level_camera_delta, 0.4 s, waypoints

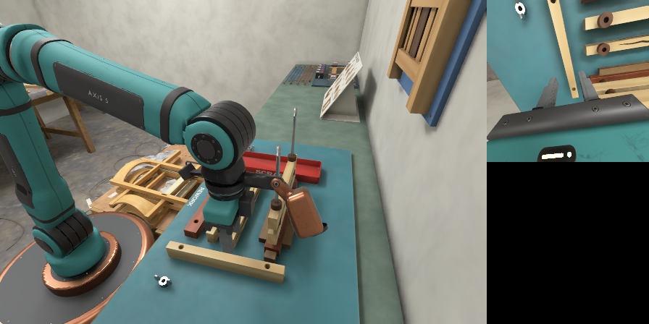R -40 378 318, 0 100 0, 26 0 96, 40. Camera 1270, -2 54 84, 100 4 0

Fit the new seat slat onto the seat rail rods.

R499583502499501500500
